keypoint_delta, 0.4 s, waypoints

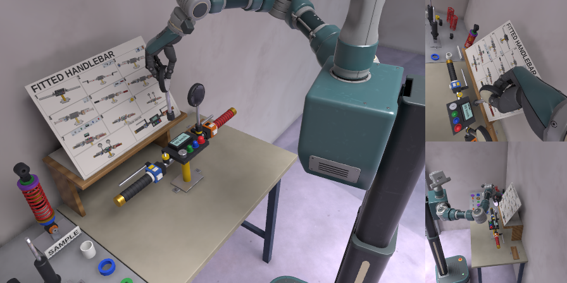R -160 473 914, 2 100 2, -100 2 -7, 10, tips 16 34 124, 21 60 126, 4 58 125, -13 55 121, -28 55 109. Base. Camera 924, -2 62 78, 100 3 0

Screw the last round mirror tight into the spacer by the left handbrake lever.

R484560450486501499508500493t501527489i499484494m500493497r501495498l500500500 B500500500
